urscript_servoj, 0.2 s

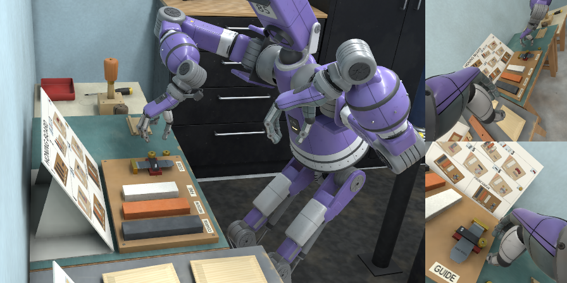R joints 140 47 -113 133 56 -81 103, 471 -140 102, 0 -1 -100, 98 -22 0, 38, tips 15 20 124, 24 73 125, 6 74 125, -10 40 66. L joints 112 75 -32 92 110 -107 -23, 421 382 340, 0 0 -100, -65 76 0, 30, tips 15 -24 124, 21 -69 126, 4 -69 125, -12 -70 122. Torso joints 365. Base. Camera 1142 1139 834, -51 -73 -45, -85 53 9
servoj([2.4376, 0.8206, -1.9739, 2.3153, 0.9721, -1.4181, 1.7992]) # right
rq_move(154) # right
set_thumb([0.015, 0.020, 0.124]) # right
set_index([0.024, 0.073, 0.125]) # right
set_middle([0.006, 0.074, 0.125]) # right
set_ring([-0.010, 0.040, 0.066]) # right
servoj([1.9582, 1.3106, -0.5587, 1.5980, 1.9118, -1.8599, -0.4005]) # left
rq_move(175) # left
set_thumb([0.015, -0.024, 0.124]) # left
set_index([0.021, -0.069, 0.126]) # left
set_middle([0.004, -0.069, 0.125]) # left
set_ring([-0.012, -0.070, 0.122]) # left
set_torso([0.365])
set_base([0.000, 0.000, 0.0000])

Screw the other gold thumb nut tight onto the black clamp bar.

servoj([2.4432, 0.9195, -1.9824, 2.3522, 0.9468, -1.2918, 1.6052]) # right
rq_move(156) # right
set_thumb([0.014, 0.021, 0.124]) # right
set_ring([-0.010, 0.040, 0.065]) # right
set_base([0.000, 0.000, 0.0003])
